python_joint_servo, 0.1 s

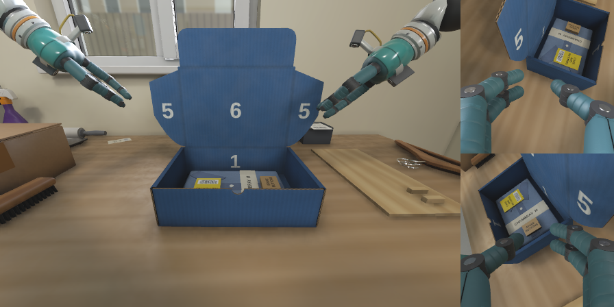R joints 64 56 -19 81 -80 84 -120, 585 -205 955, 13 70 -70, 86 -43 -28, 32, tips 0 -25 145, 12 24 146, -12 24 147. L joints 71 69 -36 80 -67 72 -140, 601 240 970, 21 -67 -71, -95 -32 3, 33, tips 0 25 145, 12 -24 147, -12 -24 147. Torso joints 433. Base. Head 0 22. Camera 196 0 1006, 93 0 -38, 0 -100 0
right.servo_j([1.124, 0.977, -0.329, 1.410, -1.391, 1.465, -2.089])
right.gripper.move(0.032)
right.move_thumb(0.000, -0.025, 0.145)
right.move_index(0.012, 0.024, 0.146)
right.move_middle(-0.012, 0.024, 0.147)
left.servo_j([1.247, 1.200, -0.633, 1.388, -1.166, 1.259, -2.442])
left.gripper.move(0.033)
left.move_thumb(0.000, 0.025, 0.145)
left.move_index(0.012, -0.024, 0.147)
left.move_middle(-0.012, -0.024, 0.147)
torso.move(0.433)
base.move(0.000, 0.000, 0.000)
head.move(0.000, 0.386)

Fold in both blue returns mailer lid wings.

right.servo_j([1.176, 1.000, -0.301, 1.274, -1.396, 1.510, -2.466])
right.move_thumb(0.000, -0.026, 0.145)
left.servo_j([1.346, 1.080, -0.646, 1.163, -1.166, 1.368, -2.665])
left.move_thumb(0.000, 0.026, 0.146)
left.move_middle(-0.012, -0.025, 0.147)
